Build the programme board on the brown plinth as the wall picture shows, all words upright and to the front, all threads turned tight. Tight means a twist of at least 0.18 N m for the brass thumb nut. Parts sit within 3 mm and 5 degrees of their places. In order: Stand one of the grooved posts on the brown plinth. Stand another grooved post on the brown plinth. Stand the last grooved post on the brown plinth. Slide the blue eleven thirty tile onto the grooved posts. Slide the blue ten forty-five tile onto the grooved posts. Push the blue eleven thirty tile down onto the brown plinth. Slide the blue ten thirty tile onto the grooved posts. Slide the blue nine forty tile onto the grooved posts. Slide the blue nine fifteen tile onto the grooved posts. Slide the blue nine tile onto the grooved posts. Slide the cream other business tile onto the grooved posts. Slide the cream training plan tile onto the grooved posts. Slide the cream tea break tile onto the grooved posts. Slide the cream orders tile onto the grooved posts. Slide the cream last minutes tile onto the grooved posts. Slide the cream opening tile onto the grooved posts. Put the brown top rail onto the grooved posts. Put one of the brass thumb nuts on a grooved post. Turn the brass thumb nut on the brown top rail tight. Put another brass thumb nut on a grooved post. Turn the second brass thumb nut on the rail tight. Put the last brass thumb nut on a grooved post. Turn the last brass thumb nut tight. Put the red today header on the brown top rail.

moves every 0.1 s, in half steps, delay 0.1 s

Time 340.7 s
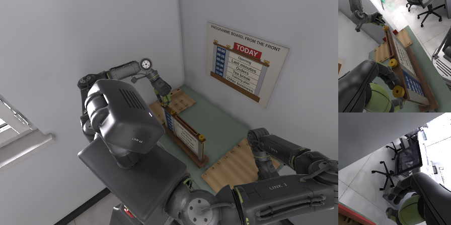C547 R569703316472592474552492415013t515533624i524561625m506560625r490540566l479539560e579620287 L469675426499600499412500548025t516473624i524433625m506433625r491458557l478458551e381630418

L498492496500400500500t500501500m500499500r500502502l500501501
L500494496500406498500t499502500i500499500r499501506l501502505
L502496496500412498500
L502498496500416498500m500499500r500500504l500501502
L500498498500416500500r500500502l500502503
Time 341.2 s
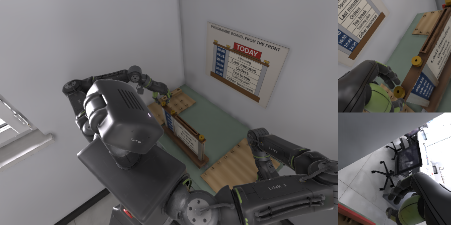C547 R569703316472592474552492415013t515533624i524561625m506560625r490540566l479539560e579620287 L469675426500600499403500474028t515474624i524432625m506432625r490459562l479460556e370629411

L500498498500416500500r500500502
L502498498500412500500t500497500i500504500m500504500r500500503l501500504
L502500498500406500500
L502502498500402500500i500504500m500504500e579498544
L500506498500402500500t500497500i500499500m500503500
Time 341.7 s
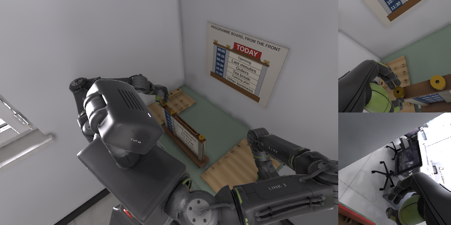C547 R569703316472592474552492415013t515533624i524561625m506560625r490540566l479539560e579620287 L469675425501600498463499407022t516472624i524435625m506435625r490460566l479461560e382629418

L500508498502422500500t500499500i499500500m500501500
L498506498500486502500t500495499i499503499m500502499r500500498l500500498
L496502498498552502500t501489497i499506498m500505497r500500497
L494500499500588502500t501488497i499506499m500506498l500500497
L494500499500600500500t500488497i499506499m500506498r500500497
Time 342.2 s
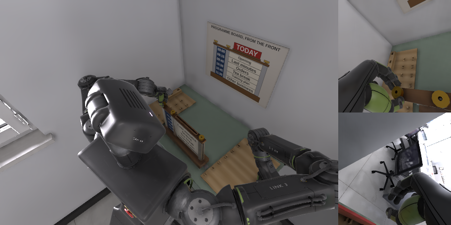C547 R569703315472592474552492415013t515533624i524561625m506560625r490540566l479539560e579620287 L469677425500600498451499413019t517470624i523436625m506436624r490460563l479460558e381630418

L496500500500598500500t499489497r500500497l501500498
L498500500500590500500r500500497l501499498
L500500500500586498500t498490497i499507498r500500497l501499498
L498500502500586498500
L498498502500584498500r500499497l500500498
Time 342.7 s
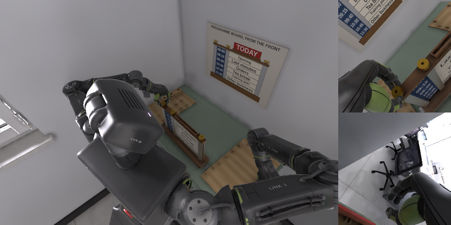C547 R569703316472592474552492415013t515533624i524561625m506560625r490540566l479539560e579620287 L469676425500600499402500479019t517470624i523436625m506436625r490460559l479460554e370630412

L498498500500586500500
L500500500500592500500l500500498
L500500502498596500500e556504535
L500498502498594500500r499499499l500499499
L500498500500588500500t498491498i500505499m500505499
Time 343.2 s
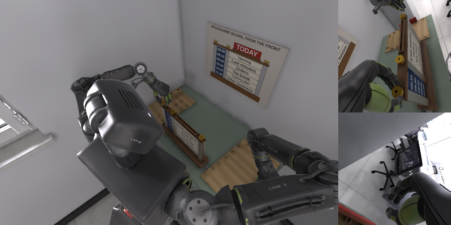C547 R569703316472592474552492415013t515533624i524561625m506560625r490540566l479539560e579620287 L469676426499600499419500558019t517469624i523436625m506436625r490459557l479459552e382632418

L500498500500566500500t499496499i500502499m500502499r500499500
L500498500500536500500t500501500i500499500m500499500r501501501l500501501
L500498498500516500500t500503500i499497500m500497500
L498498498
hold
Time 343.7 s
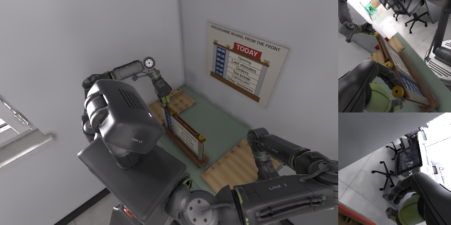C547 R569703316472592474552492415013t515533624i524561625m506560625r490540566l479539560e579620287 L469677426500600500442500582025t516473624i523433625m506433625r491459558l478460553e390633422

hold
hold
L500494498500460500500
L498488496500420500500
L496488496500402500500e424484465
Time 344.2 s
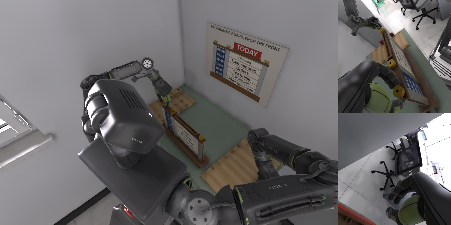C547 R569703316472592474552492415013t515533624i524561625m506560625r490540566l479539560e579620287 L469676426499600499421500562025t516473624i523433625m506433625r491459558l478460553e383632419

L496490496500400500500
L498494496500404498500i500499500r500500501l501500501
L502496496500410498500
L502498496500414500500
L500498498500416500500t499501500m500499500r499500503l500501502
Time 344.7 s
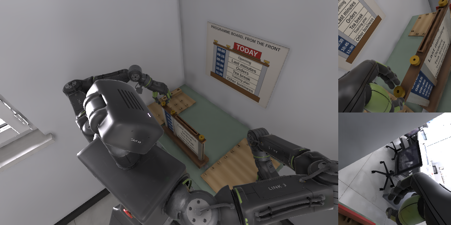C547 R569703316472592474552492415013t515533624i524561625m506560625r490540566l479539560e579620287 L469675426500600499402499480026t516473624i523432625m506433625r491459559l479460553e371630412

L500498498500416500500t499502500i501500500r499501504l500502503
L500498498500414500500t499497500i501504500m500504500r499500507l500501506
L502500498502408500500r500500505
L502502498502400500500i500504500
L502504498500398498500t499500500i499500500m499500500
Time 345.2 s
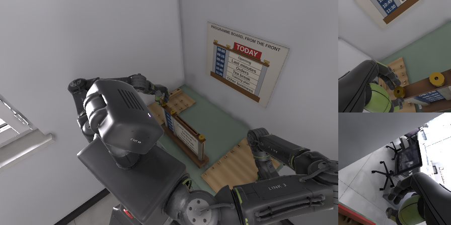C547 R569703316472592474552492415013t515533624i524561625m506560625r490540566l479539560e579620287 L469675425500600499449499414020t515471624i524435625m506435625r490460566l479461560e380631418

L500508498500406500500t500496499i499502499m500501499r500500499l500499498e596502541
L500506498500464502500t501495499m500502499r500500497l501500497
L498502498500538502500t502492498i500505499m500505499l501500497
L494502499500582500500t502491498m500505499r500500497l501500497
L494502499500598500500t501490498i499505499r500500497
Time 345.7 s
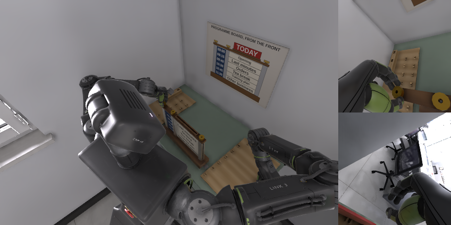C547 R569703315472592474552492415013t515533624i524561625m506560625r490540566l479539560e579620287 L469676425501600499447499415019t517470624i524435625m506436625r490460562l479461556e382631418

L496500498500598500500t499489497i499506498m500505498r500500497l500500498
L498500500500590500500t498488497i499508498m500506498r500500497l500500498
L500502500500586500500l500500498
L500500500498586500500r500499497l500499498
L498500500498584500500
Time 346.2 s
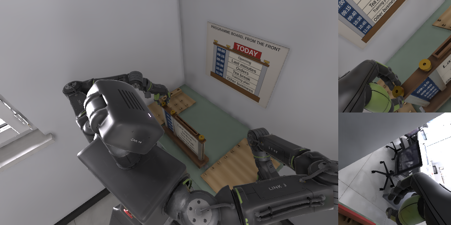C547 R569703316472592474552492415013t515533624i524561625m506560625r490540566l479539560e579620287 L469676426500600499403499474019t516469624i524436625m506436625r490460558l479460553e370631412

L498500500498586500500
L498500500500590500500i498507498r499499499l500499499
L500500500500594500500
L500500500498594500500e564504536
L500500500498592500500i499507498r500499499l500499499
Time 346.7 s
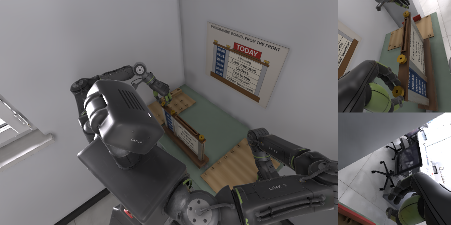C547 R569703316472592474552492415013t515533624i524561625m506560625r490540566l479539560e579620287 L469676426500600499421500561019t516469624i524435625m506436625r490458557l478459552e381632418

L500500498500574500500t499494498i500504499m500503499
L500500498500544500500t500501500i500501500m500501500r500501500l500501500
L498496498500500500500t500502500i500498500m500498500r500501501l500501501
L496492498500448502500t500503500i500496500m500496500
L496490498500414502500
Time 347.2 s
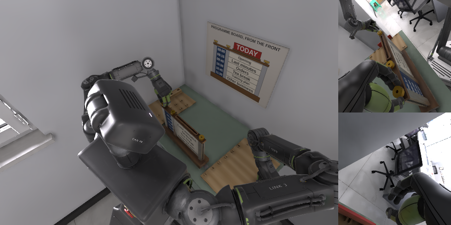C547 R569703316472592474552492415013t515533624i524561625m506560625r490540566l479539560e579620287 L469676426499600499427500568024t516472624i524433625m506434625r490459557l478459552e385633420

L496490496500402500500
L498492496502400498500t500501500m500499500r500500501l501500501
L500494496502406498500r500500502l501501502
L502496496500412498500l501501502
L502498496500416500500t499501500r500500502l501502503
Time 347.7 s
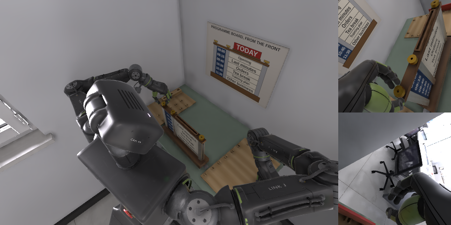C547 R569703316472592474552492415013t515533624i524561625m506560625r490540566l479539560e579620287 L469675426500600499402500480027t516474624i524431625m506432625r490459559l479460554e371631412

L502498498500416500500r500500502l501502503
L502498498500416498500t499500500i500501500m500501500r500501507l500501505e517494514
L500498498500410498500t499496500i500505500m500504500
L500500498500402500500r500500504
L502504498500400500500t500499500i500502500m500501500
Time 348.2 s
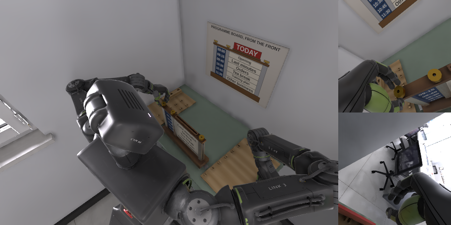C547 R569703316472592474552492415013t515533624i524561625m506560625r490540566l479539560e579620287 L469675425501600498441499419022t515471624i524435626m506435625r490460566l478461559e378630416

L502508498500402500500t501498499i499501499m500500499r500500499
L500508498500430500500t501495499i499502499m500502499r500500497l501499498
L498504498500500502500t501493498i499503499m500503499
L496502498500562502500t501492498i500504499m500504499r500500497l501500497
L494502499500592502500t500491498m500504499r500500497l500500498
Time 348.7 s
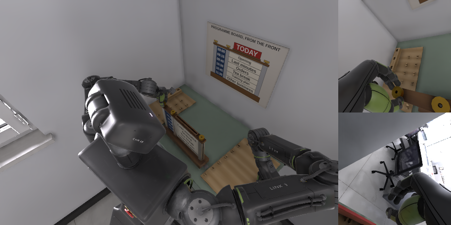C547 R569703316472592474553492415013t515533624i524561625m506560625r490540566l479539560e579620287 L469677425501600499464499407020t516470623i524435625m506435624r490460563l479461557e385632420

L494502499500600502500t499491498i499505499m500505499r500500497l500500498
L496500500500596500500t499490498i499506499r500500497l500499498
L498500502498588500500t499489497m500506498r500500497l501499498
L498502502498586500500l501499498
L498502502500586498500
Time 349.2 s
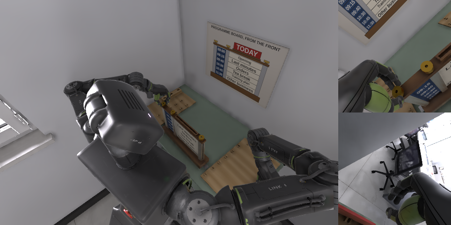C547 R569703316472592474552492415013t515533624i524561625m506560625r490540566l479539560e579620287 L469676425499600499403499474019t516469624i524436625m506435625r490460559l479460553e371631412

L498500500500584498500r500499498l500499498
L498500500498586500500
L498500502498594500500
L500500502498598500500t498490497r499499499l499499499
L500500500500594500500e568506536
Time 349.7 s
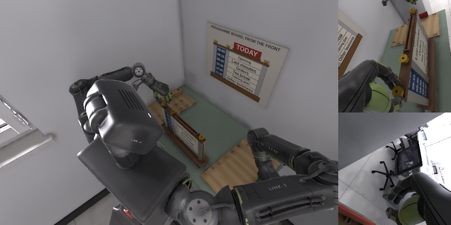C547 R569703316472592474552492415013t515533624i524561625m506560625r490540566l479539560e579620287 L469676426499600499416500554019t516469624i524436625m506435625r490459556l478458551e379634417

L500500500500584500500t499492498i499505499m500505499
L500500500498560500500t500497500i500501500m500502500r501500500l501501500
Lt501501500i500499500m500499500
L498496498500474500500t501503500i500497500m500497500
L496490498500430500500i500497500
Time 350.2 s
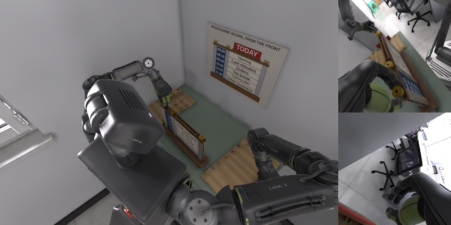C547 R569703316472592474552492415013t515533624i524561625m506560625r490540566l479539560e579620287 L469676426499600499432500573023t516471624i524434626m506433625r491458556l478459551e387634421

L496488496500406500500
L498490496500400498500t500501500
L500494496500402498500
L502496496500408500500i500499500r499501502l500500501
L502498496500412500500t499501500r499500504
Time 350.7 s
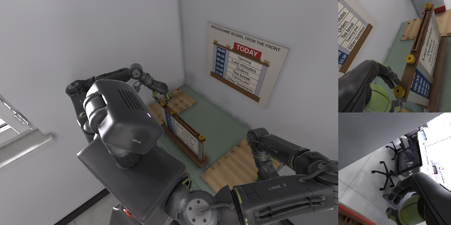C547 R569703316472592474552492415013t515533624i524561625m506560625r490540566l479539560e579620287 L469675426499600499400499495026t516473624i524432626m506432625r491459557l478459551e371631412

L500498498500412498500t499502500r499501503l500502505
L500498498500412498500r500501506l500501504
L500498498500410500500t499501500i499501500r500501506l501501507
L502500498500404500500t500495499i499504499m500502499l501500504
L502502498500400500500t500497501i500506500m500505500e583504544
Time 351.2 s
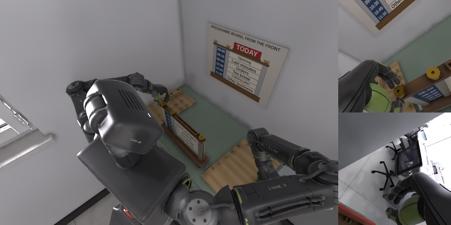C547 R569703316472592474552492415013t515533624i524561625m506560625r490540566l479539560e579620287 L469675425501600498444499417024t515472624i523433625m506433625r490460565l479461559e377632416

L502506498500400500500t500497501r500500501l500500501
L500506498502414502500t500502500i500499500m500499500
L500506498500478502500t500496498i499501499m500500499r500500499l500500499
L498504498500548502500t501491497i499504498m500503498r500500497l500500497
L494500499500588502500t501490498l501500497
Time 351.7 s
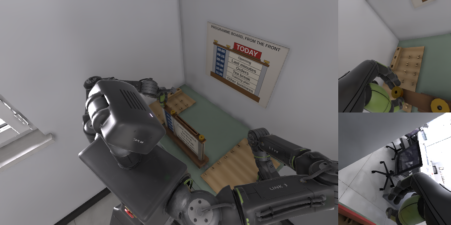C547 R569703316472592474552492415013t515533624i524561625m506560625r490540566l479539560e579620287 L469677425500600499461499408020t516470623i523436625m506434624r490460564l478461558e386634420

L494498499500604500500t500489498i499505499m500505499r500500497l501499497
L496498500500602500500t499491498r500500497
L496498502500594500500t499490497i499507498m500507498l500500498
L498498502500588500500t498490497r500500497l500500498
L498498502500586498500l500500498
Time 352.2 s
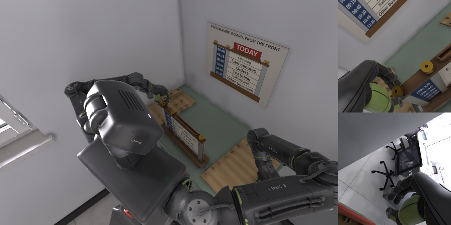C547 R569703315472592474552492415013t515533624i524561625m506560625r490540566l479539560e579620287 L469677425499600499406499465019t517469624i524436625m507435625r490460560l479460554e371632412

L498498502498586498500
L498498502498588500500r500499498l500499498
L500498502500594500500
L500498502500600498500e560508534
L500498502498596498500r500499499l500499499
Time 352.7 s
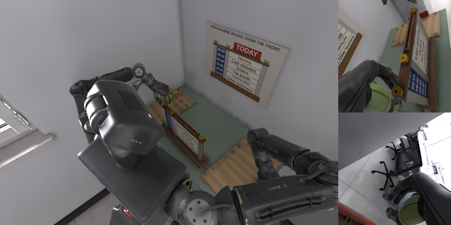C547 R569703316472592474552492415013t515533624i524561625m506560625r490540566l479539560e579620287 L469677426499600500411499546019t516469624i524436625m507435625r490459558l478459552e379634417

L500498502498586500500t499492498i499505499m500505498
L500498500498560500500t500497500i500502500m500502500
L500496500500532500500t500501500i500499500m500499500r500501501l500501501
L500496498500514500500t500503500i500497500m500497500
L498498498
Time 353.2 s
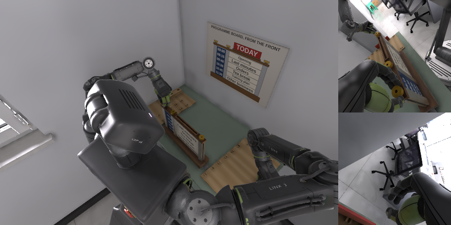C547 R569703316472592474552492415013t515533624i524561625m506560625r490540566l479539560e579620287 L469677426499600499442500581022t517470624i524434625m507433625r490460558l478459552e390636422

hold
L500498498
hold
Lt500501500r500500501l501500501
L500496498500478500500t499502500r500500503l500500502
L498490498500442500500i500499500r500501504l501502503
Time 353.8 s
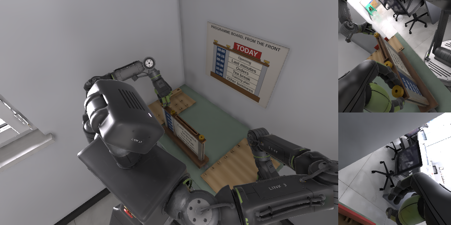C547 R569703316472592474552492415013t515533624i524561625m506560625r490540566l479539560e579620287 L469677427499600499432500574026t516473624i524432625m507432625r491460560l478459554e389636421

L496488496502414500500t499502500l501503503
L495490494502402500500r500500502l501502503
L498492496500400498500r500500502l500500502
L500496496500406498500l500500502
L500498496500410498500r500500502
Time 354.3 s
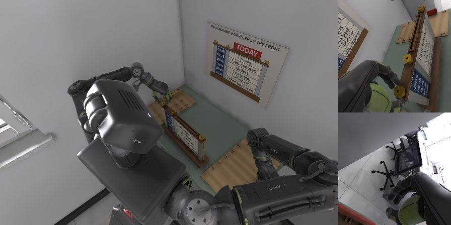C547 R569703315472592474552492415013t515533624i524561625m506560625r490540566l479539560e579620287 L468675426500600499400500503028t515475624i524432625m507432625r491461563l479462557e372633413

L502498498500412500500l500500502
L502496498500412500500e505492506
L502498498500412498500t500498500i500503500m500503500r499499502l500499501
L500498498500408498500t500496500i500504500m500504500
L500502498500400500500i500504500m500504500
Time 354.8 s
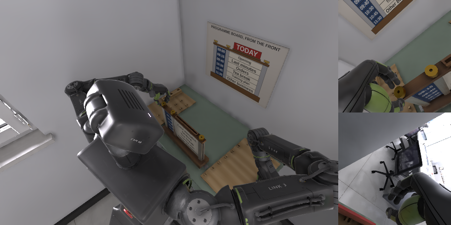C547 R569703316472592474552492415013t515533624i524561625m506560625r490540566l479539560e579620287 L469675425500600498430499429024t516473624i524434625m507434625r490460566l479461559e375632414

L502504498500398500500t499497500i500501500m500503500
L502508498500402500500t500499500m500501500r500500499
L500508498t500495499i499502499m500502499r500500498l500500498
L498504498500516502500t501494498i499503499r500500497
L496502498500572502500t501491498i499505499m499505499r500500497l501500497
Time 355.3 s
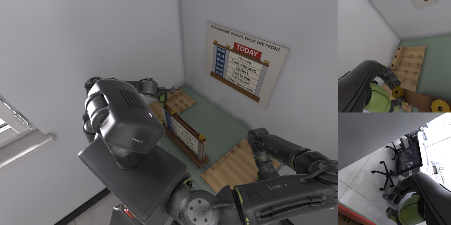C547 R569703316472592474553492415013t515533624i524561625m506560625r490540566l479539560e579620287 L470677425501600499476499403020t515471624i523436625m507436625r490460564l478461558e388635421

L494500499500598502500t501491498m499505499r500500497
L496500498500602500500t500490498i500506499r500500497l501499498
L498500500498596500500t499489497i500507498m500506498r500500497l501499498
L498500500498590500500t499488497i499508498m500507498l500499498
L498500500500588498500r500499497l500500498
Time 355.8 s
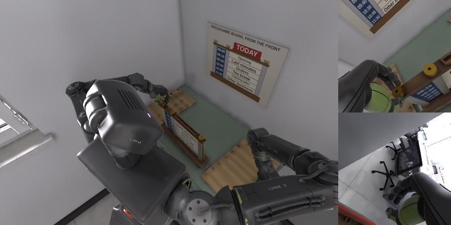C547 R569703316472592474552492415013t515533624i524561625m506560625r490540566l479539560e579620287 L469677425499600499407499465018t517469624i524436625m506437625r490460560l479460554e371632412

L498500500500588498500
L498500500500588500500r500499498l500499498
L498500500498594500500
L500500502498600500500t498490497i499507498m500506498r500499498l500499498
L500500502498600500500
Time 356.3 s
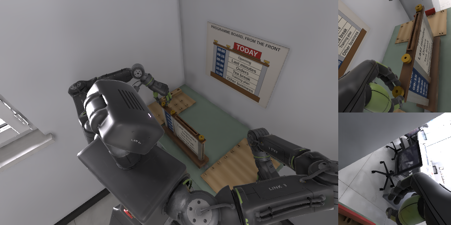C547 R569703316472592474552492415013t515533624i524561625m506560625r490540566l479539560e579620287 L469677426499600500412500548018t517469624i524436625m506437625r490458557l478459551e378635416

L500500500498592500500t498491497i499506498m500505498
L500500500498570500500t499496499i500503499m500503499e561506526
L498500500500542500500t501500500i500499500m500499500r500500501l500500501
L498496498500496500500t500502500i500497500m500498500
L496492498500444500500t500504500i500496500m500496500
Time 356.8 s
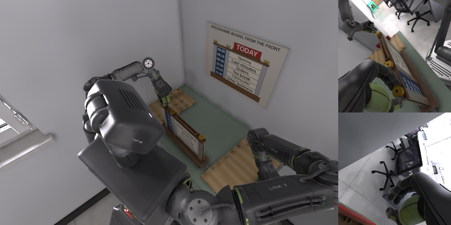C547 R569703316472592474552492415013t515533624i524561625m506560625r490540566l479539560e579620287 L469677426499600500431500573022t517471624i524433625m506435625r490458557l478459552e388637421

L496490498500412500500
L496490496500402500500
L497492494500402498500
L502494496500406498500t499501500m500499500r500500502l501502502
L502496496500410498500l501502503
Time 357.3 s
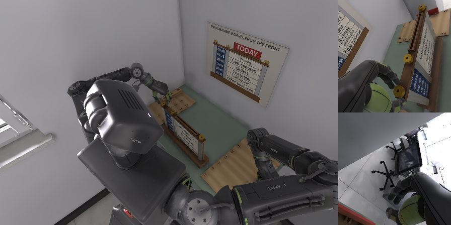C547 R569703316472592474552492415013t515533624i524561625m506560625r490540566l479539560e579620287 L468675426500600499400500501028t517474624i524431625m506432625r490458558l478459552e372633413

L502498498500412500500r500501506l500501502
L500498498500412500500t499501500l501502503
L502498496500412498500t499496500i500504500m501505500r500501506l501501505e524498516
L502500498500406498500
L502500498500400500500i500504500
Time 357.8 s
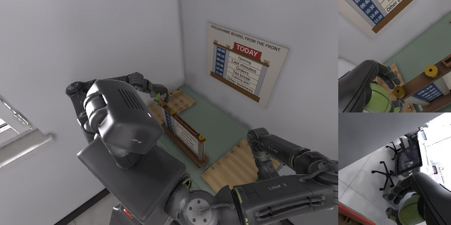C547 R569703316472592474552492415013t515533624i524561625m506560625r490540566l479539560e579620287 L469675425501600498438499421022t515471624i524434625m507435625r490460566l479462559e375633415

L500504498500400500500t500499500i499500500m500501500
L500508498500402500500t501495499i499502500m499503499r500500498l500499499
L500508498500450502500i499502499r500500497l500500498
L498504498500524502500t501492498i500505499m500505498l500500497
L496504498498576502500t502491498i500505499r500500497l500500497
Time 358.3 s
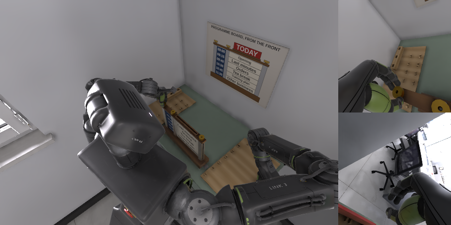C547 R569703316472592474552492415013t515533624i524561625m506560625r490540566l479539560e579620287 L470677425501600499475499403020t515470624i523435625m506436625r490460564l479461557e388636421

L494502499498600502500t501490498r500500497
L496502498500604500500t500489497i499505498m500505498r500500497l501499498
L498502500500596498500t499489497i499507498r500500497l501499498
L500502500498590500500t499488496m500506498l501499498
L498502500498590500500r500499497l500499498
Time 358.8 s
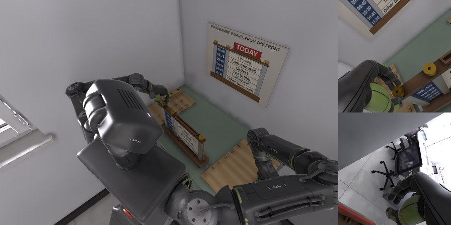C547 R569703316472592474552492415013t515533624i524561625m506560625r490540566l479539560e579620287 L469677425499600499409499458018t516469624i524436625m506436625r490460559l479460554e371633412

L498502500500588498500
L498500500500590498500
L498500500498596500500t499489497r499499499l500499499
L500502500498600500500
L500500500498598498500
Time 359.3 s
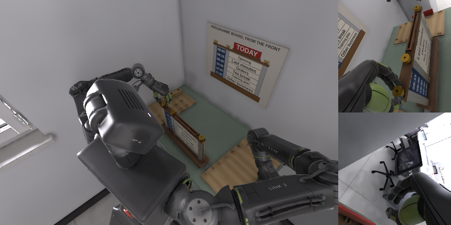C547 R569703316472592474552492415013t515533624i524561625m506560625r490540566l479539560e579620287 L469677426499600500413499549018t516469624i524436625m507436625r490458557l479458552e378636416

L500500500498592498500t499490497r500499499l500500499
L500500500500568500500t500495499i499503499m500503499e559508524
L498500500500538500500t500501500i500499500m500499500r500501500l500500501
L498496498500490500500t500502500i500497500m500497500r500501501l500500501
L498492498500440500500t500503500i500497500m500497500
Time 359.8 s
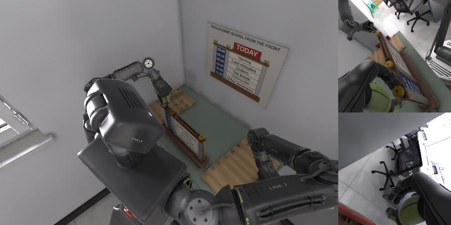C547 R569703316472592474552492415013t515533624i524561625m506560625r490540566l479539560e579620287 L469677426499600500430499572023t515471624i524433625m507434625r490459557l478458552e388638421

L496490498500408500500
L496490496500398498500
L498492496500398498500
L500494496500406498500
L502496498500412498500
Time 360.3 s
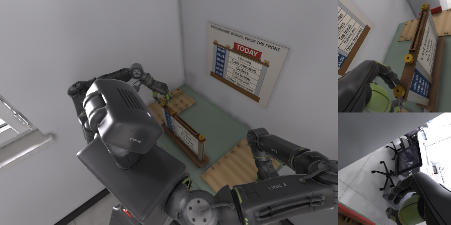C547 R569703315472592474552492415013t515533624i524561625m506560625r490540566l479539560e579620287 L468675426499600499400499498026t516473624i524432625m507432625r490459557l478458552e372634412

L502498498500412498500t500501500r500500502l500500501
L500498498500412500500t500502500m500499500r500502503l501503503
L500498498500410500500t499497500i500504500m500504500r500501508l501503507e526500520
L502500498500404500500
L502502498500400500500i500504500
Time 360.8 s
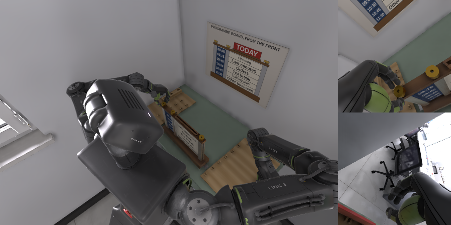C547 R569703316472592474552492415013t515533624i524561625m506560625r490540566l479539560e579620287 L469675425500600498434499425022t515471624i524434625m507435625r490460564l479462558e376634415

L502506498500400500500t500499500i499500500m500499500l500499501
L500508498500408500500t501496499i499501499m500501499r500500499l500499499
L500506498500464502500t501495499i499502499r500500497l501499498
L498504498500536502500t502492498i500505499m500505499l501500497
L496502498500582502500t502491498r500500497l501500498
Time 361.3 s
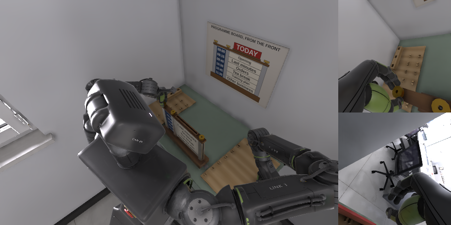C547 R569703316472592474553492415013t515533624i524561625m506560625r490540566l479539560e579620287 L469677425500600499464499407020t516470624i524435625m507436625r490460563l479461557e387637421

L494502499500602500500t501490498i499506499m499505499r500500497l500500498
L496502498500602500500t500489497m499505498l500500498
L498502500498594500500t499488497i499508498m500506498r500500497l500500498
L500502500498590500500l501499498
L500502500498588498500
